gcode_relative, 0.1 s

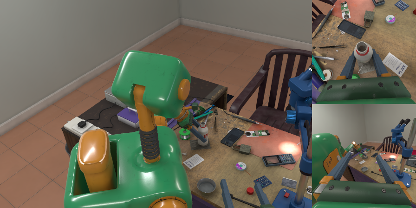R 267 -72 349, 7 99 -11, 96 -10 -25, 80. L 293 455 51, 61 -17 -77, -27 -96 0, 44. Camera 51 -585 1018, 4 81 -59, 99 -11 -9

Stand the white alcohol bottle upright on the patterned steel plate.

T2 G91 G1 X-0.4 Y-0.5 Z0.5 A0.0 B0.0 C0.0 S40.0
